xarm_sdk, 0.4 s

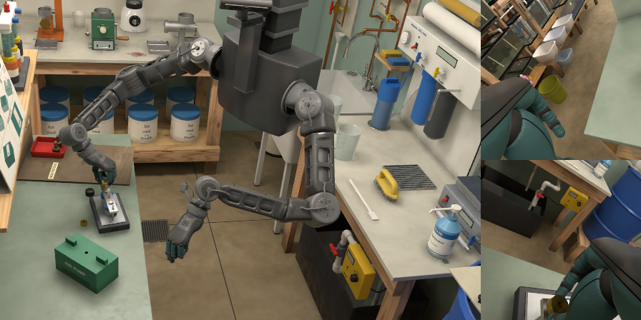R 438 -317 107, 0 -1 -100, -63 78 -1, 8, tips 14 31 124, 16 65 125, 6 43 71, -10 40 63. L 553 202 188, 1 0 -100, -98 -18 -1, 16, tips 15 -25 124, 15 -69 126, 7 -43 74, -10 -40 66. Base. Camera 1422 1078 1342, -66 -52 -54, -68 73 12
right.set_servo_cartesian([437.6, -316.8, 106.7, -179.5, -0.6, -141.2])
right.set_gripper_position(74)
right.move_thumb(14.5, 30.7, 123.8)
right.move_index(15.9, 64.7, 125.4)
right.move_middle(6.2, 43.3, 71.0)
right.move_ring(-9.9, 40.4, 63.3)
left.set_servo_cartesian([553.2, 201.6, 187.8, -179.6, 0.2, -79.8])
left.set_gripper_position(138)
left.move_thumb(14.6, -25.3, 124.3)
left.move_index(15.0, -68.6, 125.6)
left.move_middle(6.6, -43.2, 73.9)
left.move_ring(-9.7, -40.1, 66.0)
base.move(0.0, 0.0, 0.0)

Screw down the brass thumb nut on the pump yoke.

right.set_servo_cartesian([438.2, -316.8, 107.0, -179.4, 0.0, -190.9])
right.set_gripper_position(0)
right.move_thumb(16.5, 42.5, 120.8)
right.move_index(17.4, 52.0, 121.5)
right.move_middle(6.3, 43.3, 66.1)
right.move_ring(-9.9, 40.4, 59.8)
left.set_servo_cartesian([553.4, 201.6, 187.9, -179.6, 0.2, -79.8])
left.set_gripper_position(136)
left.move_thumb(14.6, -25.4, 124.3)
left.move_index(14.9, -68.9, 125.6)
left.move_middle(5.7, -43.0, 74.0)
left.move_ring(-9.8, -40.1, 66.1)
base.move(0.0, -0.1, 0.0)
